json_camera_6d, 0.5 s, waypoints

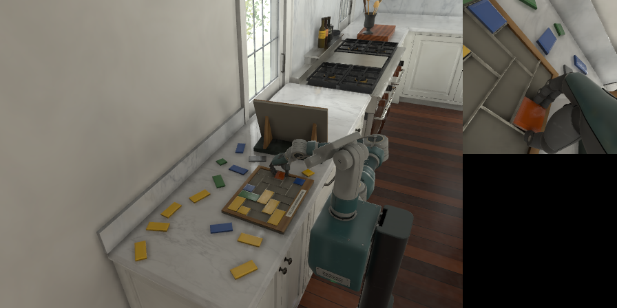R 246 97 1766, 18 69 70, -86 -24 46, 43, tips 15 17 125, 24 74 125, 6 75 125, -10 43 56, -22 42 51. Base. Camera 1110, -6 -83 -55
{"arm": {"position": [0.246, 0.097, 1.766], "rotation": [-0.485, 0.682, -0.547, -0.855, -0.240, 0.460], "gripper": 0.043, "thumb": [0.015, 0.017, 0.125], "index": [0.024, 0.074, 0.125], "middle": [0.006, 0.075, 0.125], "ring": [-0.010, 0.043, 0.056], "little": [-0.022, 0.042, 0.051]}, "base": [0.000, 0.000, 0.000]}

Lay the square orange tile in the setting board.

{"arm": {"position": [0.246, 0.091, 1.762], "rotation": [-0.485, 0.682, -0.547, -0.855, -0.240, 0.460], "gripper": 0.051, "thumb": [0.015, 0.013, 0.125], "index": [0.024, 0.079, 0.125], "middle": [0.006, 0.080, 0.126], "ring": [-0.010, 0.041, 0.060], "little": [-0.021, 0.040, 0.053]}, "base": [0.000, 0.000, 0.000]}
